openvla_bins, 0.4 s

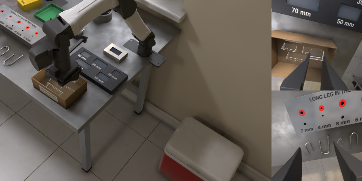R -623 -355 1204, -11 63 77, 80 51 -31, 75. L -232 -56 1073, -9 60 80, 81 51 -28, 29. Camera 1685, 11 -62 -78

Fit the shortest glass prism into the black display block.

128 128 128 128 128 128 255 169 106 128 124 117 142 91
